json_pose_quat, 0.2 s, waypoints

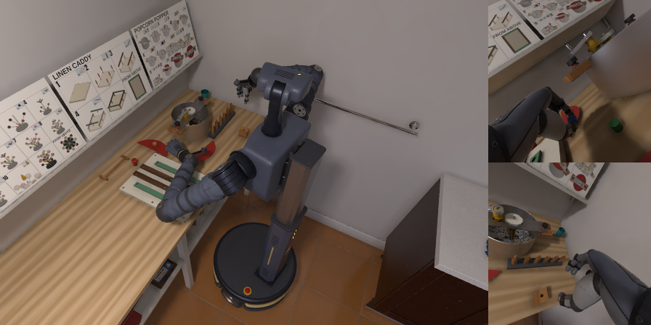R 409 -315 1123, 0 1 -100, 89 -46 0, 45, tips 15 17 124, 24 77 125, 6 77 125, -10 40 66, -21 39 59. L 594 46 896, 61 -13 -79, -77 16 -62, 1, tips 15 -35 124, 16 -57 126, 6 -45 63, -10 -43 56, -22 -42 51. Base. Camera -334 761 2090, 36 -56 -75, -79 -60 7
{"right": {"position": [0.409, -0.315, 1.123], "rotation": [0.003, -0.854, -0.520, -0.002], "gripper": 0.045, "thumb": [0.015, 0.017, 0.124], "index": [0.024, 0.077, 0.125], "middle": [0.006, 0.077, 0.125], "ring": [-0.010, 0.040, 0.066], "little": [-0.021, 0.039, 0.059]}, "left": {"position": [0.594, 0.046, 0.896], "rotation": [0.206, -0.596, 0.733, -0.255], "gripper": 0.001, "thumb": [0.015, -0.035, 0.124], "index": [0.016, -0.057, 0.126], "middle": [0.006, -0.045, 0.063], "ring": [-0.010, -0.043, 0.056], "little": [-0.022, -0.042, 0.051]}, "base": [0.000, 0.000, 0.000]}

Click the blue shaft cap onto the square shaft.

{"right": {"position": [0.410, -0.315, 1.123], "index": [0.024, 0.076, 0.125], "middle": [0.006, 0.076, 0.125]}, "left": {"position": [0.590, 0.039, 0.884], "rotation": [0.220, -0.594, 0.726, -0.267], "gripper": 0.000, "thumb": [0.016, -0.045, 0.121], "index": [0.018, -0.047, 0.122], "little": [-0.021, -0.041, 0.052]}}
